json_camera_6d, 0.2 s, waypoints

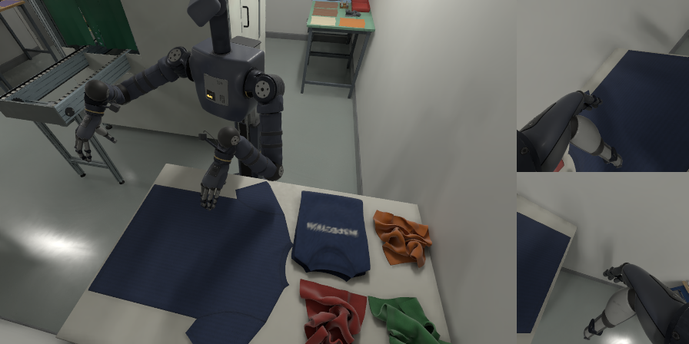R -609 -87 958, 1 66 75, -51 65 -56, 96, tips 15 -12 123, 21 106 124, 4 106 125, -13 107 122, -28 104 102. L -162 77 902, 1 66 75, 51 -65 56, 96, tips 15 12 123, 21 -106 124, 4 -106 125, -13 -107 122, -28 -104 102. Base. Camera 1767, -1 -66 -75
{"right": {"position": [-0.609, -0.087, 0.958], "rotation": [0.860, 0.380, -0.341, -0.510, 0.650, -0.563], "gripper": 0.096, "thumb": [0.015, -0.012, 0.123], "index": [0.021, 0.106, 0.124], "middle": [0.004, 0.106, 0.125], "ring": [-0.013, 0.107, 0.122], "little": [-0.028, 0.104, 0.102]}, "left": {"position": [-0.162, 0.077, 0.902], "rotation": [-0.860, -0.380, 0.341, 0.511, -0.650, 0.563], "gripper": 0.096, "thumb": [0.015, 0.012, 0.123], "index": [0.021, -0.106, 0.124], "middle": [0.004, -0.106, 0.125], "ring": [-0.013, -0.107, 0.122], "little": [-0.028, -0.104, 0.102]}, "base": [0.000, 0.000, 0.000]}

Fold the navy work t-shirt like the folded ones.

{"right": {"position": [-0.609, -0.088, 0.958], "rotation": [0.860, 0.380, -0.341, -0.510, 0.649, -0.564], "gripper": 0.096, "thumb": [0.015, -0.012, 0.123], "index": [0.021, 0.106, 0.124], "middle": [0.004, 0.106, 0.125], "ring": [-0.013, 0.107, 0.122], "little": [-0.028, 0.104, 0.102]}, "left": {"position": [-0.162, 0.076, 0.902], "rotation": [-0.860, -0.380, 0.341, 0.510, -0.649, 0.564], "gripper": 0.096, "thumb": [0.015, 0.012, 0.123], "index": [0.021, -0.106, 0.124], "middle": [0.004, -0.106, 0.125], "ring": [-0.013, -0.107, 0.122], "little": [-0.028, -0.104, 0.102]}, "base": [0.000, 0.000, 0.113]}
